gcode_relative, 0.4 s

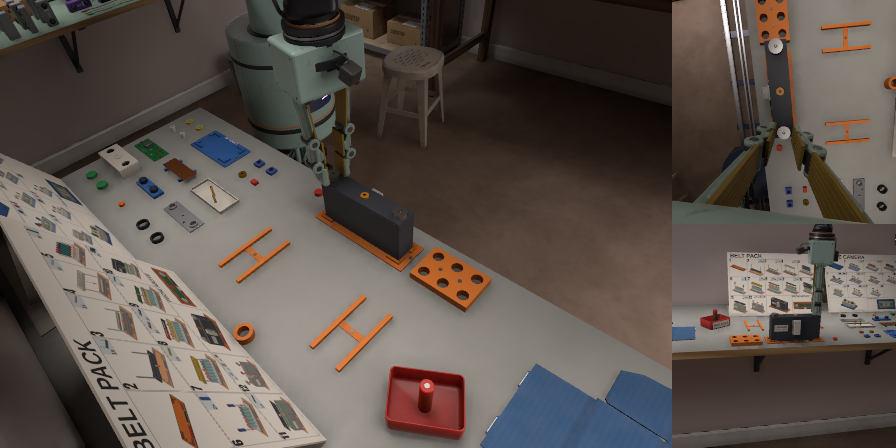R 573 -350 124, 0 0 -100, -22 -97 0, 31. Base. Camera 1051 -761 606, -54 46 -71, 71 70 -9

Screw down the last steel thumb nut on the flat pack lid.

G91 G1 X0.0 Y0.0 Z0.0 A0.0 B0.0 C35.2 S31.4
